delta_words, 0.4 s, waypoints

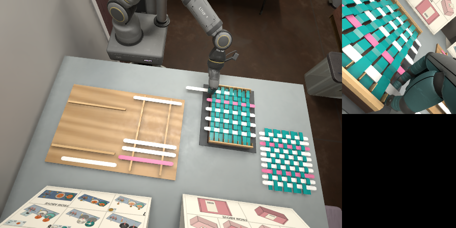R 206 653 344, 0 100 0, -13 0 -99, 5, tips 13 27 104, 13 52 105, 5 37 61. Base. Camera 690, 4 94 33, 100 -5 0

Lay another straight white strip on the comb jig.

R down 1 near 1 open 1t500498500i500501500m500500500 B500500500
